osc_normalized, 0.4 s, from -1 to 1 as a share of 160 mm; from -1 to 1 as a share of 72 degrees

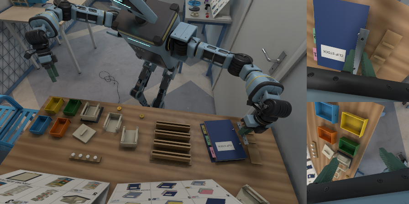R 634 -244 962, 23 34 -91, -50 -76 -41, 100. L 348 740 886, 5 -15 -99, -58 80 -15, 17. Base. Camera 912 569 1583, -54 -33 -78, -54 84 2

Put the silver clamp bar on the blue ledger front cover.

[0.000, 0.000, 0.000, 0.000, 0.000, 0.000, -0.82, 0.074, -0.102, -0.005, -0.038, -0.063, 0.033, 1.00, 0.000, 0.000, 0.000]
